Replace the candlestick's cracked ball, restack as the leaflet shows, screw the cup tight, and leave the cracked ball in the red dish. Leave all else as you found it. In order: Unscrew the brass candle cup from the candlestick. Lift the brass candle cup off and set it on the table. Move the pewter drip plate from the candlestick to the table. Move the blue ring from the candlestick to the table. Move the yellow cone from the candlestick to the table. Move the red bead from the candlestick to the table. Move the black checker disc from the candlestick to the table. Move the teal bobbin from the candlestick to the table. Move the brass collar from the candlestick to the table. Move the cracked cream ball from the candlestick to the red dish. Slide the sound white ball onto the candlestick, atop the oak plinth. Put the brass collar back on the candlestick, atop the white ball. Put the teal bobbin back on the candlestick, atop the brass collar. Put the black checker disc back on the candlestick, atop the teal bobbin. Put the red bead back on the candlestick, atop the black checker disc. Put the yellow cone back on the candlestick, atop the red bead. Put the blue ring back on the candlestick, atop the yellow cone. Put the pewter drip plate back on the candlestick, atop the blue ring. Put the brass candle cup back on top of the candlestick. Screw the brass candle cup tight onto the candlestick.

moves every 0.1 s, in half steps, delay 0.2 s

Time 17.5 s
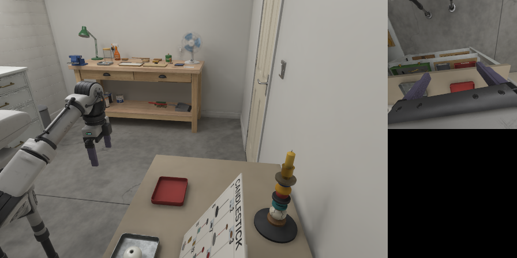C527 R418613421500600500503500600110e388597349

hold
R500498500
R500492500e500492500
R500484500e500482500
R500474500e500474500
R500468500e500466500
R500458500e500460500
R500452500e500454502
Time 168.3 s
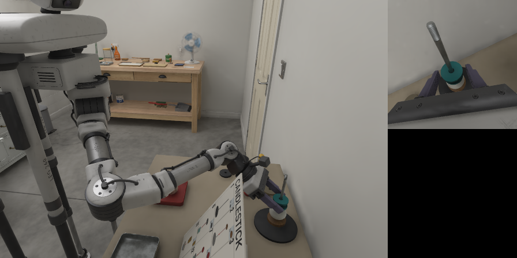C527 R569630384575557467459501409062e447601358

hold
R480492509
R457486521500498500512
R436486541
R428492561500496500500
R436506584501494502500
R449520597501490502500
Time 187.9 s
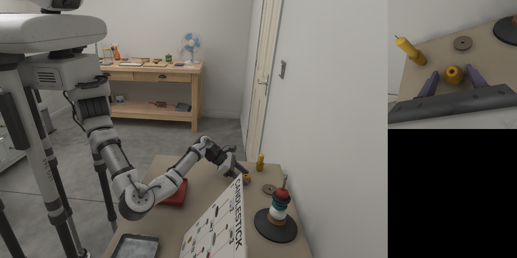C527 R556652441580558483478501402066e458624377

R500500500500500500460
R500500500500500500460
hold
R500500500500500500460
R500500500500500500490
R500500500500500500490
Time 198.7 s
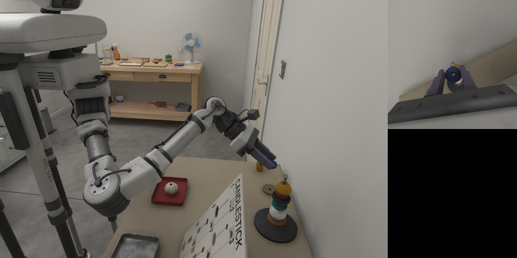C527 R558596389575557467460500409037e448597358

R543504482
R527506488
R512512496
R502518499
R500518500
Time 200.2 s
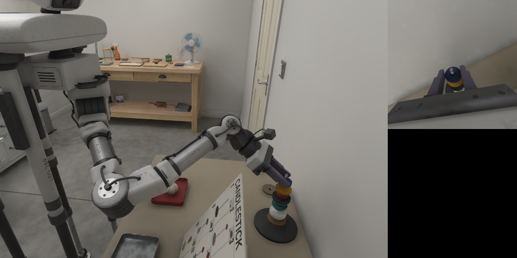C527 R569608384575557467459501409040e451602360

hold
hold
R480494509
R457490521500498500525
R438494542
R437508560500496500500
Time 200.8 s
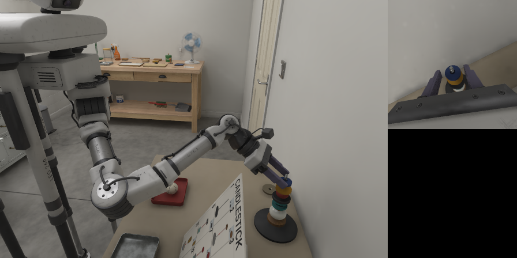C527 R567608385575557467459501409054e450602360

R462536574500494500500
R493562581500490500500
R517578584500488500500
R527580581500488500500
R536580576500488500500
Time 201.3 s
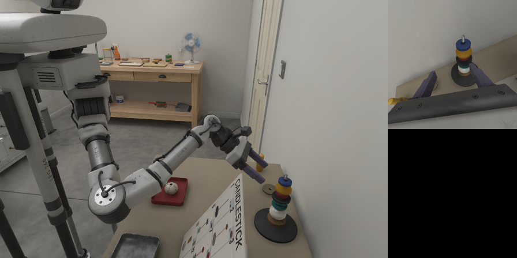C527 R557613399577557471464501407079e447608361

R543580572500488500500
R550578569500488500500
R550574564500488500500
R541562553500490500500
R532546540500494500500
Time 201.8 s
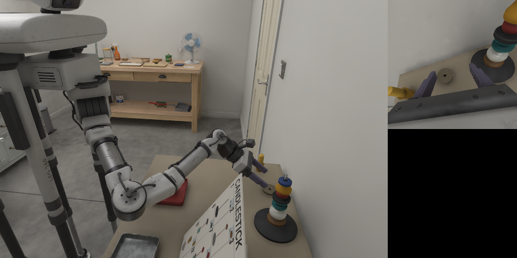C527 R568635420579557479474501403079e456616370

R517524520500496500500
R506510508
hold
hold
hold
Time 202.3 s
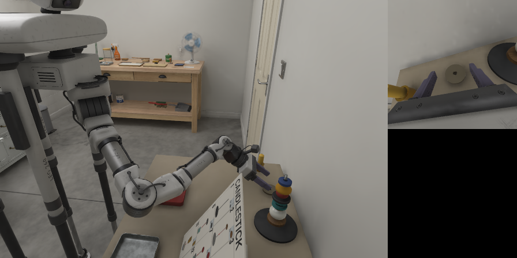C527 R573644427580557483479501402079e461619376

R507514496
R515530494
R519542492
R517540493
R512524496
hold
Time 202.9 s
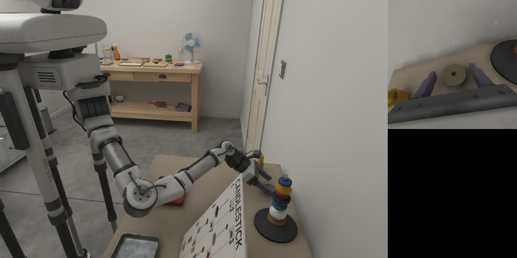C527 R576650426580558483479501402079e461620377

R500500500
R499500498500500500460
R500500500500500500460
R500500500500500500460
R500500500500500500460
R500500500500500500460
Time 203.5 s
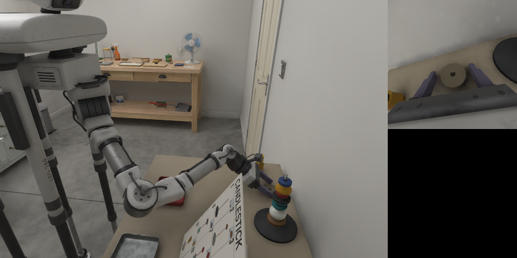C527 R577652425580558483479501402070e461621378

R500500500500500500490
R500500500500500500490
R500500500500500500490
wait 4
R500474500
R496446497
R485416490500502500500
R469404480502506499500
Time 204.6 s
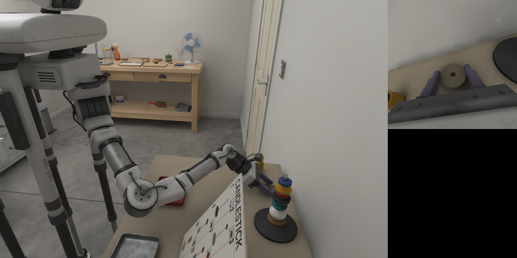C527 R577651426580558483479501402058e461621378

R455400467502508499500
R448404457500510500500
R446406445500510500500
R451408438500510500500
R457412428500512500500
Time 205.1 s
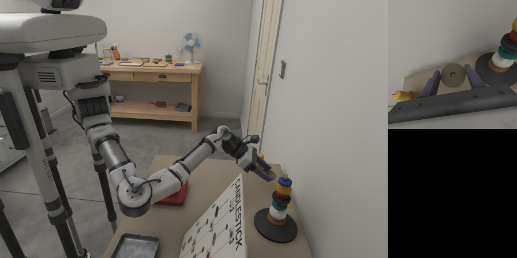C527 R569628419579557480474501403058e459612370

R462416423500512500500
R466418418500512500500e468468469
R472422417500512500500
R479436430500510500500
R483452446498508501500
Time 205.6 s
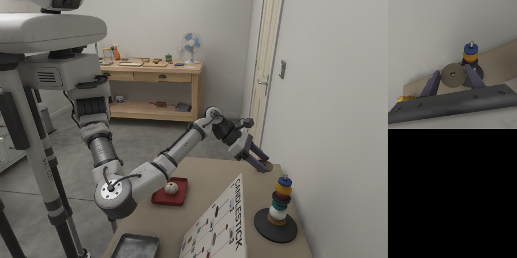C527 R558606402577558472465501406058e451603361

R490474469
hold
hold
hold
hold
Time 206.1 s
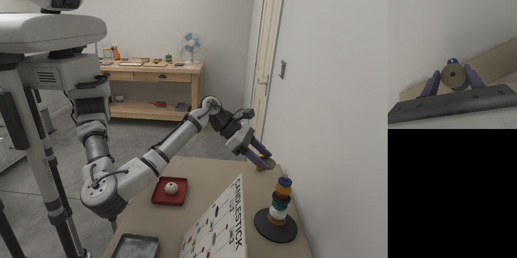C527 R555596390575558468460500408058e447598357

R515500494
R531502486
R550504478
R557506475
R553504476
R541504483
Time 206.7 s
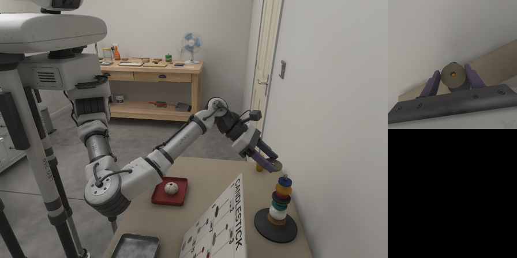C527 R560597388575558468460500408058e449598358

R522508491
R507514496499500498500
R500520500
R500522500
R500528500
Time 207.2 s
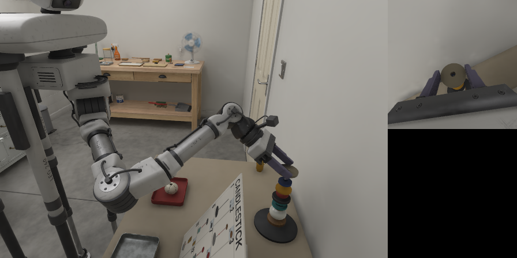C527 R569599384575557467460500408058e453597360

R500528500500500500517
R498520501
hold
hold
hold
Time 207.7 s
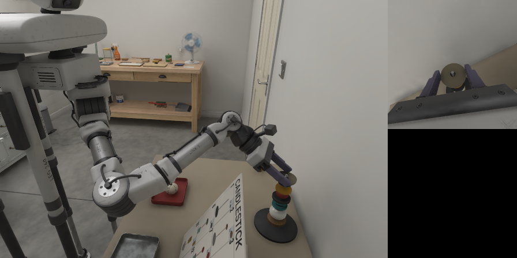C527 R569605384575557467460500408058e451601360

hold
hold
hold
R481494508
R461490521501502502490
R446488540503506505500
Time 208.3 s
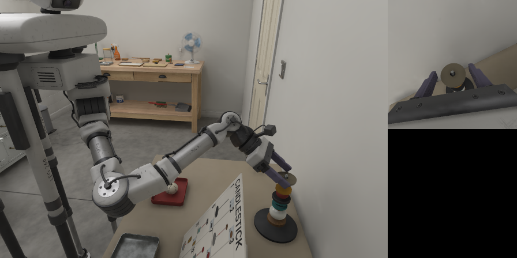C527 R569605384575557467460500408075e451601360

R448494555506512511500
R473510564508518516500
R503524566511524521500
R521530566515526524500
R523530565517528523500
